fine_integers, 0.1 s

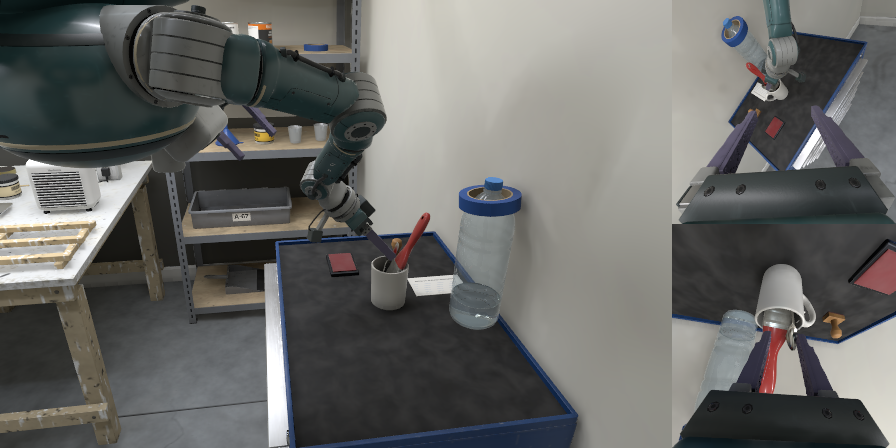R 444 -213 131, 55 -34 -76, 54 84 2, 38. L 321 31 350, 19 -71 -68, -94 8 -34, 80. Camera -323 -647 600, 73 54 -42, 59 -80 1
44374,-21292,13121,7021,23501,-2295,3754,32146,3105,35020,16256,-20468,10507,8000

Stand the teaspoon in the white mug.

42802,-20337,15121,7032,23496,-2307,3754,32142,3100,35017,16257,-20468,10506,8000
